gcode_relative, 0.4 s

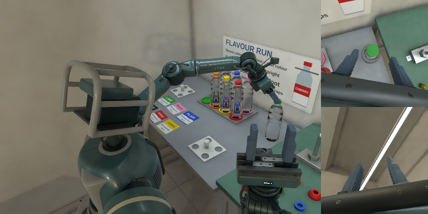R 331 -297 504, 1 1 100, 91 -42 0, 50. L 703 157 242, 55 -15 -82, -26 -96 -1, 66. Base. Camera 91 -574 788, 14 84 -53, 96 -24 -13

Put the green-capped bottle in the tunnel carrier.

T2 G91 G1 X15.1 Y-1.9 Z-19.2 A0.0 B0.0 C0.0 S45.9
